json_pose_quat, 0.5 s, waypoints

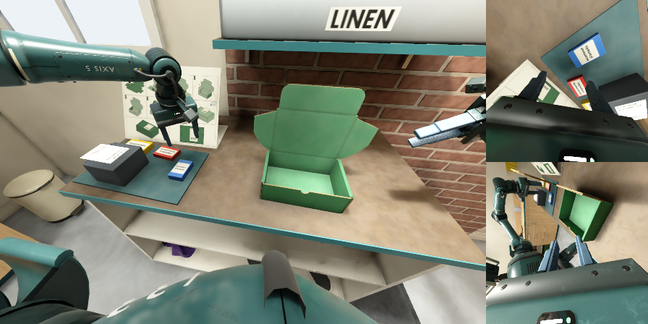R 459 -304 217, -5 85 -52, 45 -45 -77, 32. L 507 278 119, 15 11 -98, -65 76 -1, 76. Base. Head 10 42. Camera 112 14 407, 73 13 -67, 17 -99 0
{"right": {"position": [0.459, -0.304, 0.217], "rotation": [0.481, -0.845, -0.214, -0.093], "gripper": 0.032}, "left": {"position": [0.507, 0.278, 0.119], "rotation": [0.091, -0.343, 0.935, 0.027], "gripper": 0.076}, "base": [0.000, 0.000, 0.000], "head": [0.173, 0.733]}

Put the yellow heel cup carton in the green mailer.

{"right": {"position": [0.485, -0.299, 0.243], "rotation": [0.575, -0.753, 0.248, 0.203]}, "left": {"position": [0.532, 0.422, 0.115], "rotation": [0.034, -0.560, 0.827, 0.020]}}
